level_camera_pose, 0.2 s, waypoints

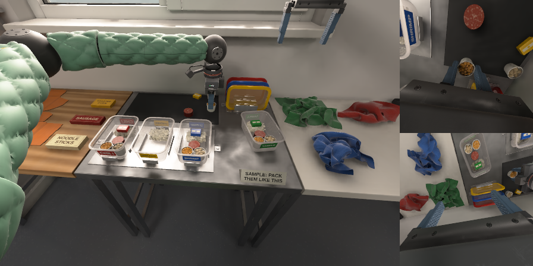R 295 130 542, 0 100 0, -100 0 8, 110. L 45 385 601, 0 100 0, 8 0 100, 37. Head 5 42. Camera 1268, 0 68 74, 100 0 0
R574533385500600500400500508110 L511596400500600500508500600037 E500500

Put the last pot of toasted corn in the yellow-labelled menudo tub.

R574532385500600500400500508110 L509587398500600500508500600035
